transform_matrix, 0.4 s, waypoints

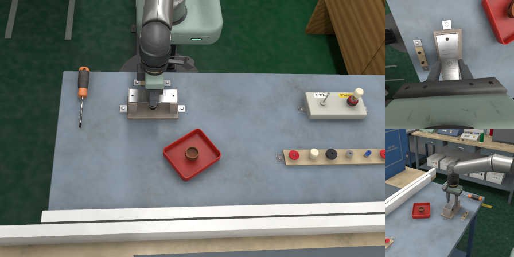R 554 -63 75, 0 0 -100, 100 -1 0, 43. Base. Camera 1269 -106 1067, -51 13 -85, 7 99 10
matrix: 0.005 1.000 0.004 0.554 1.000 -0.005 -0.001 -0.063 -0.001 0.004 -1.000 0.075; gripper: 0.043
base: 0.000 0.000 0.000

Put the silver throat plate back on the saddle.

matrix: 0.005 1.000 0.004 0.554 1.000 -0.005 -0.001 -0.063 -0.001 0.004 -1.000 0.074; gripper: 0.057
